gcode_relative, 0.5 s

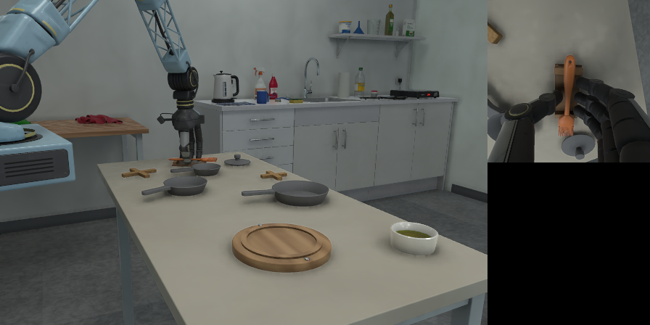R 669 313 31, 7 3 -100, 66 75 7, 20, tips 0 -23 175, 30 21 178, 0 21 178, -30 21 178. Camera -24 -959 336, 58 78 -22, 81 -59 1

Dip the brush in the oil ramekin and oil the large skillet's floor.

G91 G1 X0.9 Y0.1 Z-0.8 A0.5 B0.5 C0.3 S11.8
M100 (thumb) 0.0 3.9 -0.1
M100 (index) 0.0 -4.1 0.0
M100 (middle) 0.0 -6.1 -1.0
M100 (ring) 0.0 -5.1 0.0
